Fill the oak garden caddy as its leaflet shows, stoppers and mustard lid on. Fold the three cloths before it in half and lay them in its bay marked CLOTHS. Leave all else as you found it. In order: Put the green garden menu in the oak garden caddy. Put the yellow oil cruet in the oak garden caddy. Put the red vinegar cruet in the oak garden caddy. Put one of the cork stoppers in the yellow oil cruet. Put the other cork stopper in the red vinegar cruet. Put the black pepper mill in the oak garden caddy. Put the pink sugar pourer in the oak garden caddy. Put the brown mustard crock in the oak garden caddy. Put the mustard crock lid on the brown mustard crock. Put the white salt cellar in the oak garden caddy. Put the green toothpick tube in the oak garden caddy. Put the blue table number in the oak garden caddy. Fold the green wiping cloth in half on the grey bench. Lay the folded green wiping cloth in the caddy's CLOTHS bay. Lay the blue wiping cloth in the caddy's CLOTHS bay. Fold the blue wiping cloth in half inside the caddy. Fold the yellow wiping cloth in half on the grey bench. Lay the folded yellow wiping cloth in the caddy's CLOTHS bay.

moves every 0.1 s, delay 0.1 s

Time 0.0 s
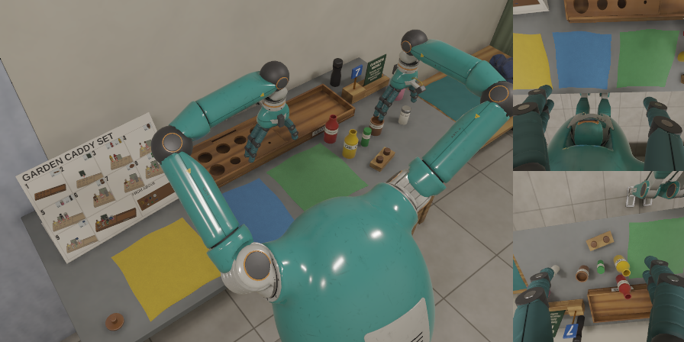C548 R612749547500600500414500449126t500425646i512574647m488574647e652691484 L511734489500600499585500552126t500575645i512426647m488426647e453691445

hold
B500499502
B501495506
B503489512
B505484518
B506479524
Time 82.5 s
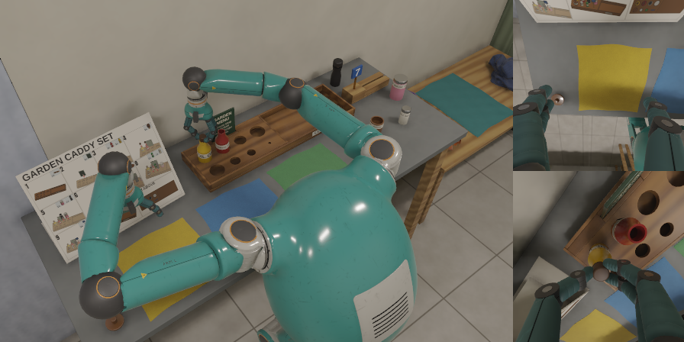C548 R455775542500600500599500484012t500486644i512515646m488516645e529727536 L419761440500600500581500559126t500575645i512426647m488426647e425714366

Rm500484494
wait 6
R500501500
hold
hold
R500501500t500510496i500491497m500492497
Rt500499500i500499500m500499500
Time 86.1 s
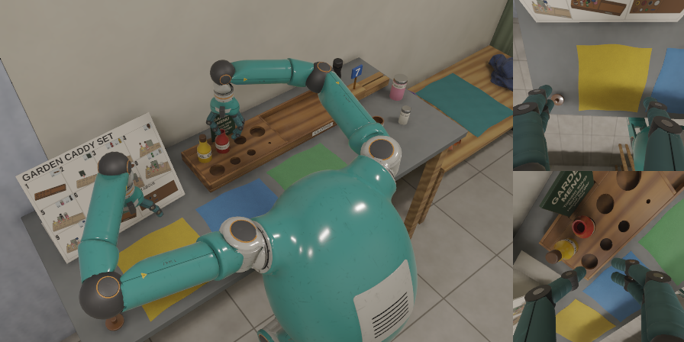C548 R481765535499600501599501485035t500473645i512526646m488526646e555723552 L419761440500600500581500559126t500575645i512426647m488426647e425714366

R547504502499506499500
R546504505499506499500
R546504506500505499500
R546504507500505500500
R546504507499505500500
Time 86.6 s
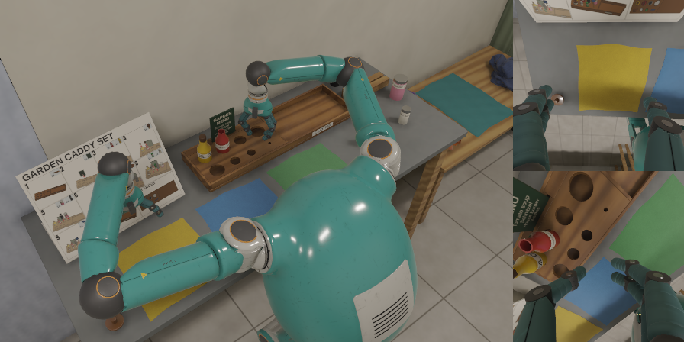C548 R507767537499600501597501475035t500473645i512526646m488526646e580724558 L419761440500600500581500559126t500575645i512426647m488426647e425714366

R546504507499505499500
R546504507500505499500
R546504507500505499500e550493491
R546504507500505499500
R546504506500505499500
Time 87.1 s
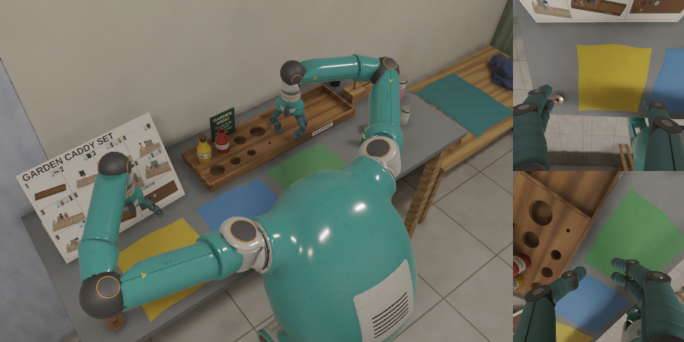C548 R532769541499600500594501466035t500473645i512526646m488526646e607722554 L419761440500600500581500559126t500575645i512426647m488426647e425714366

R545504507500505500500
R546504507499505500500
R546503507499505500500
R546503507500505499500
R546504506500505499500
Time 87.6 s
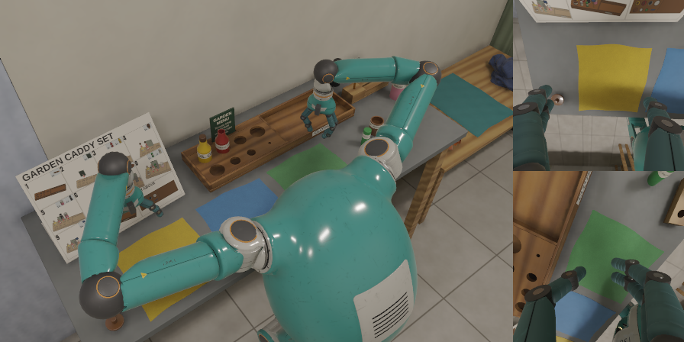C548 R556771545499600500590501457035t500473645i512526646m488526646e633717539 L419761440500600500581500559126t500575645i512426647m488426647e425714366

R546504507500505500500
R546504507500505500500
R546504507500505499500
R546505507500505499500e522489458
R546506506500506500500e519491459
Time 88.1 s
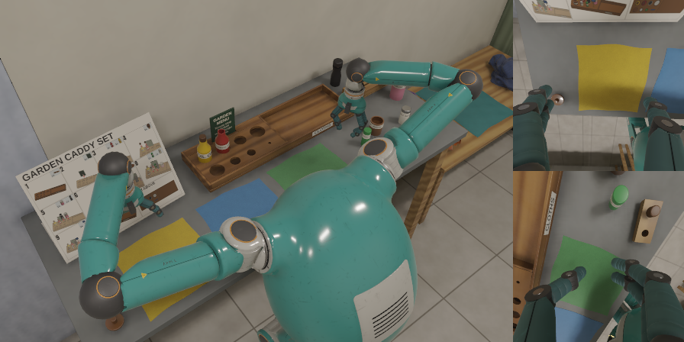C548 R581774548500600500586500449035t500473645i512526646m488526646e650708515 L419761440500600500581500559126t500575645i512426647m488426647e425714366

R544509505500506500500e515492462
R543514504
R541520502500502499500
R538523501501502499500
R533523500501502500500
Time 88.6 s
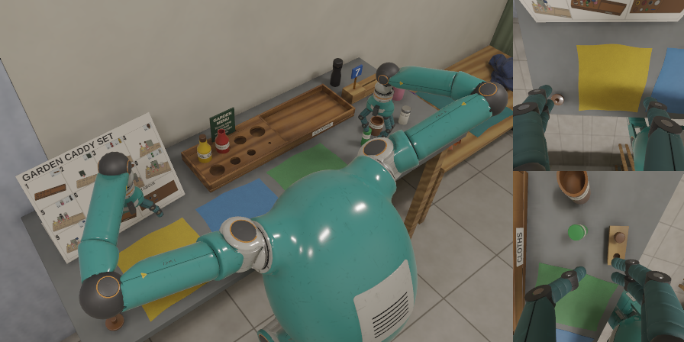C548 R605781551500600500582500442035t500473645i512526646m488526646e655704498 L419761440500600500581500559126t500575645i512426647m488426647e425714366

R526520499500502500500
R519514499
R512509499500501499500
R507505500e502503498
hold
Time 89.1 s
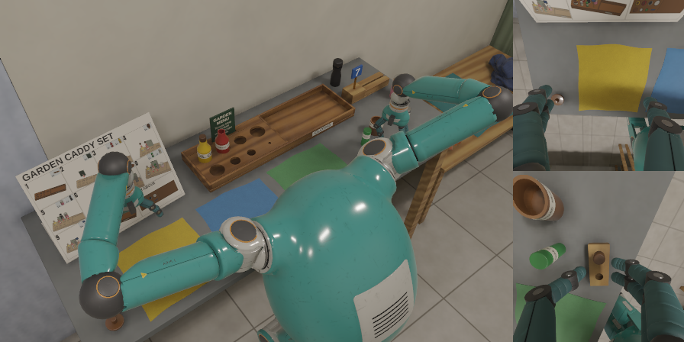C548 R616790550500600500580500440035t500473645i512526646m488526646e656704494 L419761440500600500581500559126t500575645i512426647m488426647e425714366

hold
hold
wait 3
R499499500
hold
hold
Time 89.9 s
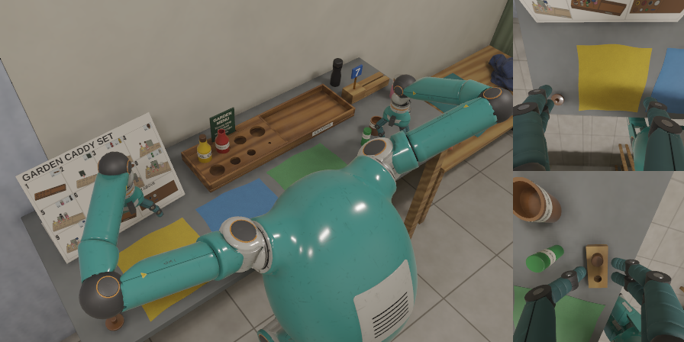C548 R616790550500600500580500440035t500473645i512526646m488526646e656704494 L419761440500600500581500559126t500575645i512426647m488426647e425714366

hold
R500502500t500502500i500499500m500499500
R500504500t500510498i500493499m500493499
R499508501t500503500i500498500m500498500
R498512501t500511497i500491498m500491498
R498515501500501501500t500496501i500501501m500502501
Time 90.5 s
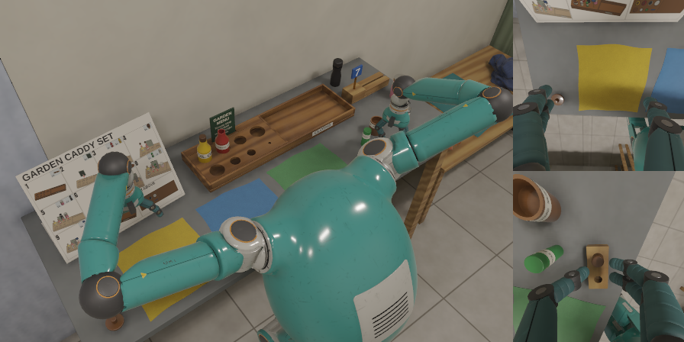C548 R615792551500600500580500440026t500479644i512523646m488522646e656704496 L419761440500600500581500559126t500575645i512426647m488426647e425714366

R498517501
R499516501500500500500i500504501
R500514500
R500509500
R500506500
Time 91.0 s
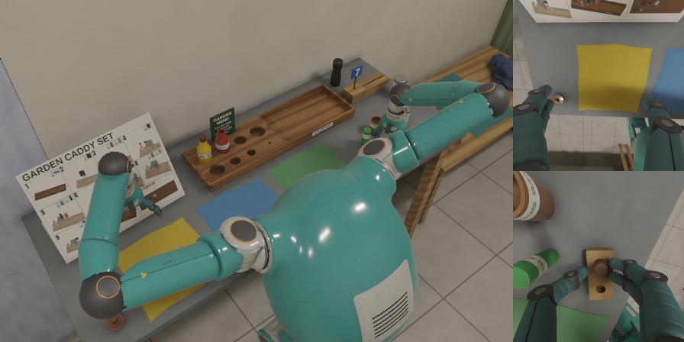C548 R615800551500600500580500440031t500476645i512524647m488524647e655705500 L419761440500600500581500559126t500575645i512426647m488426647e425714366

hold
hold
hold
Rt500505500i500495500m500495500
hold
Ri500495500m500495500
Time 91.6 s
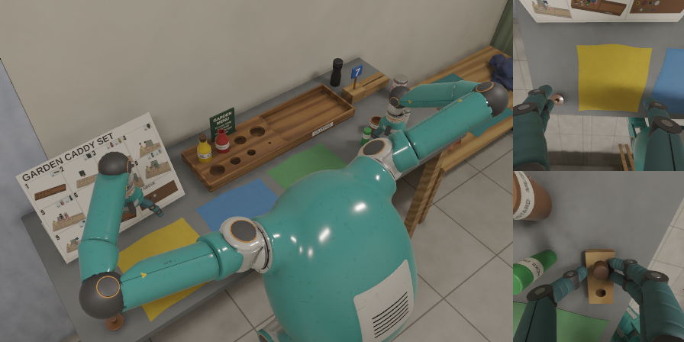C548 R615801551500600500580500440027t500477645i512522647m488522647e655705501 L419761440500600500581500559126t500575645i512426647m488426647e425714366

Rt500505500i500495500m500495500
Rt500504500i500495500m500495500
Rt500501500i500499500m500499500
Rt500509497i500493498m500493498
Rt500520491i500485494m500485494
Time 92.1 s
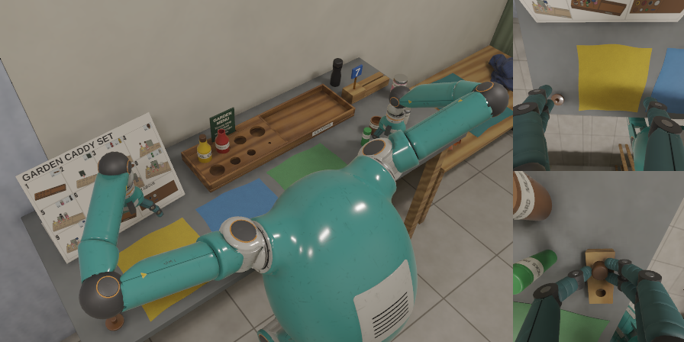C548 R615801551500600500580500440018t500482645i512517647m488517647e655705501 L419761440500600500581500559126t500575645i512426647m488426647e425714366

Rt500527485i500479490m500479490
Rt500523487i500480491m500481491
Rt500522489m500481492
hold
Rt500523488i500479491m500480491
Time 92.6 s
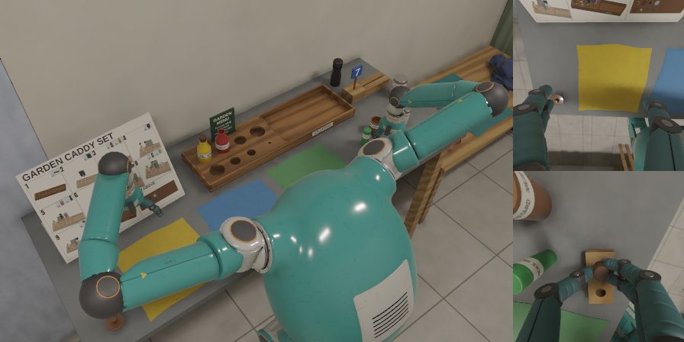C548 R615801551500600500580500440012t500486644i512515646m488515646e655705501 L419761440500600500581500559126t500575645i512426647m488426647e425714366

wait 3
R500497500
R500492500
R500485500t500522489m500480492
R500479500e503500489
R496472500e504501488
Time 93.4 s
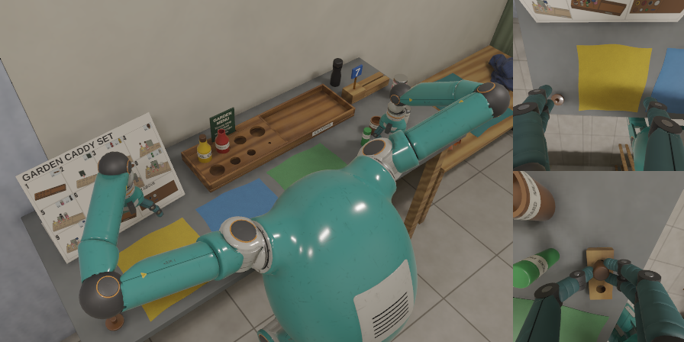C548 R615797551500600500580500440012t500486644i512515646m488515646e656704498 L419761440500600500581500559126t500575645i512426647m488426647e425714366

R491467500
R478469499500498500500
R465475499500497500500t500521490i500480492m500481492
R458479498499496500500
R456481498499496500500
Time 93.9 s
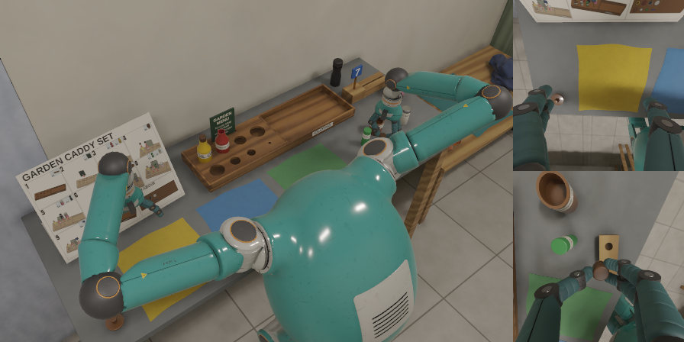C548 R603781550500600500582501442012t500485644i512515646m488515646e655705501 L419761440500600500581500559126t500575645i512426647m488426647e425714366

R455483498500497500500
R455485499500497500500t500520490i500482492m500482492
R454487499500497500500t500520491m500483493
R453489499500497500500t500519491i500483493
R453491499500495501500
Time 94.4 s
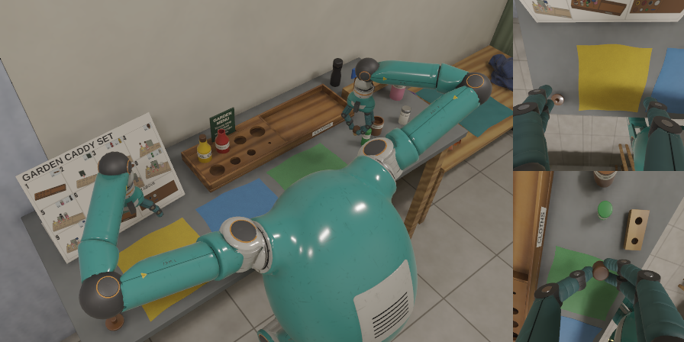C548 R579773549500600500585500447012t500485644i512515646m488515646e646710523 L419761440500600500581500559126t500575645i512426647m488426647e425714366

R453492500500493501500m500484493
R453493500500493500500
R453495500500493500500e458515540
R452496500500493500500e455511535
R452496500500494501500
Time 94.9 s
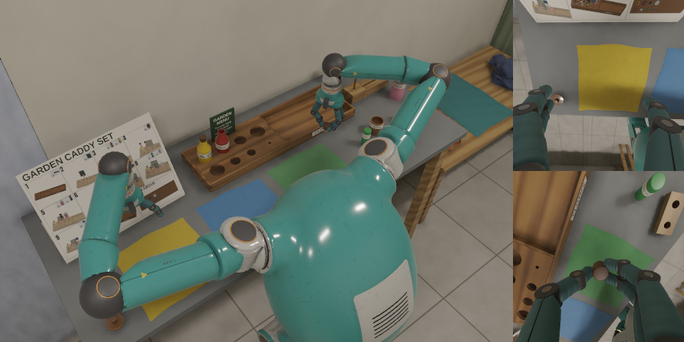C548 R554769549500600500591500458013t500485644i512515646m488515646e625719546 L419761440500600500581500559126t500575645i512426647m488426647e425714366

R453497500500494501500
R453497500500494500500t500518492
R452497500500494500500
R452497500500494500500
R453496499500494501500
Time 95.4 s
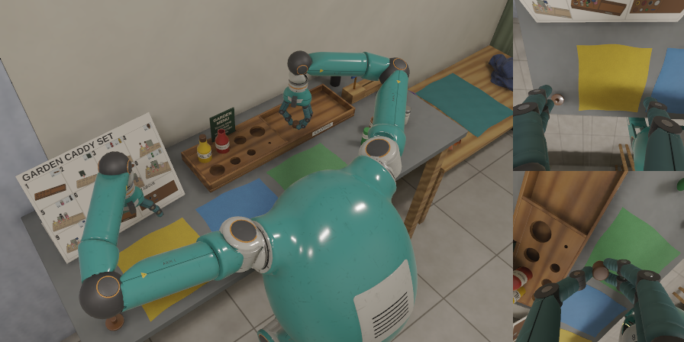C548 R528767549500600500595499469013t500485644i512515646m488515646e597724557 L419761440500600500581500559126t500575645i512426647m488426647e425714366

R453496499500494501500
R453497500500494500500
R452497500501494500500
R452497501501494501500e453495494
R453497502500494501500
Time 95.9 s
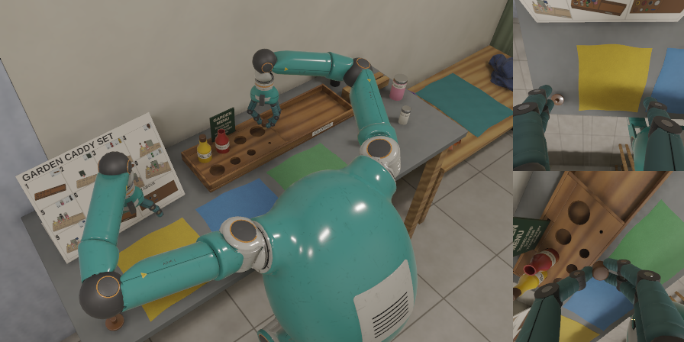C548 R502765549501600500598499480013t500485644i512515646m488515646e571724557 L419761440500600500581500559126t500575645i512426647m488426647e425714366

R453498504500496501500
R453501505t500518492i500484493m500485494
R456501506
R462502506
R471506505
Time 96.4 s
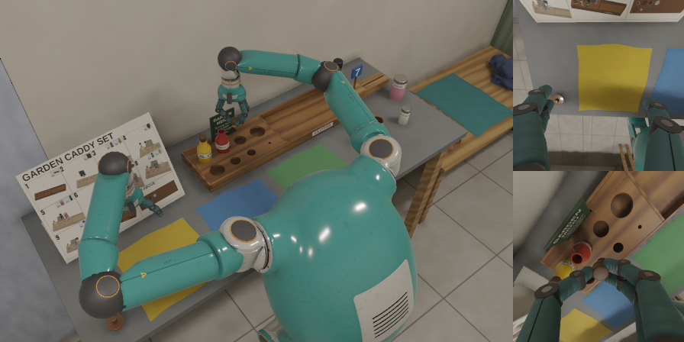C548 R478765551500600499599499485013t500485644i512515646m488515646e548723549 L419761440500600500581500559126t500575645i512426647m488426647e425714366

R481510503
R491510502
R497508501
hold
hold
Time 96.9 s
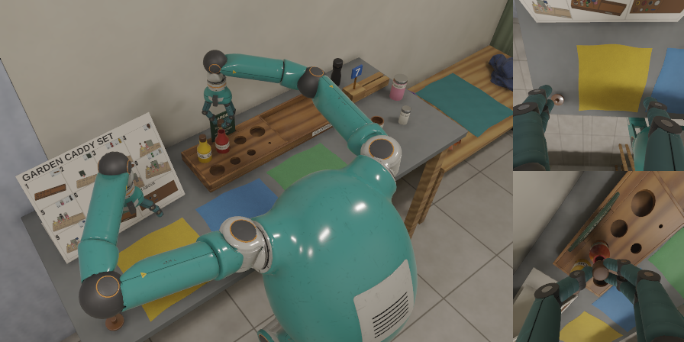C548 R470769553500600499599500484013t500485644i512515646m488515646e543725546 L419761440500600500581500559126t500575645i512426647m488426647e425714366

R501500500
hold
hold
R500501500
R500502500
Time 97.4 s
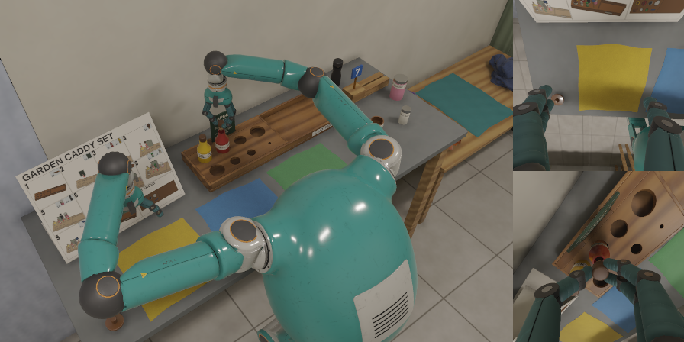C548 R471769553500600499599500484013t500485644i512515646m488515646e544725547 L419761440500600500581500559126t500575645i512426647m488426647e425714366

R500503500
R500503500
R500504500
R500504500
R500504500
